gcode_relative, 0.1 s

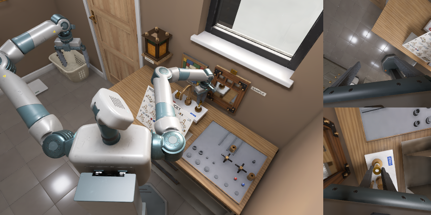R 635 -481 170, 0 0 -100, -48 88 0, 30. L 605 323 514, 0 0 -100, 0 -100 0, 128. Base. Camera -328 -185 1279, 63 -1 -78, 2 -100 2

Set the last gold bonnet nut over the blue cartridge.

T1 G91 G1 X0.2 Y0.0 Z-6.5 A0.0 B0.0 C0.0 S0.0
